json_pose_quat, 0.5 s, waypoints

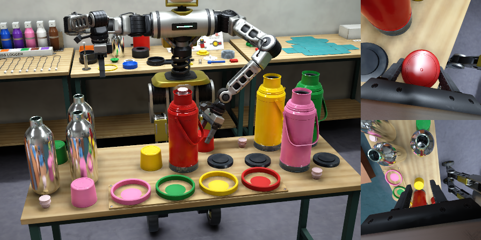R 430 -381 411, 1 0 -100, -100 -1 -1, 46. L 368 41 58, 10 -47 -88, -98 -21 0, 82. Base. Camera 2176 -327 973, -90 13 -41, 15 99 -1
{"right": {"position": [0.430, -0.381, 0.411], "rotation": [0.000, -0.712, 0.702, -0.003], "gripper": 0.046}, "left": {"position": [0.368, 0.041, 0.058], "rotation": [0.156, 0.753, -0.610, 0.190], "gripper": 0.082}, "base": [0.000, 0.000, 0.000]}

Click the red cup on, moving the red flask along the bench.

{"right": {"rotation": [0.000, -0.712, 0.702, -0.004]}, "left": {"position": [0.368, 0.041, 0.118], "rotation": [0.150, 0.771, -0.588, 0.195], "gripper": 0.073}}
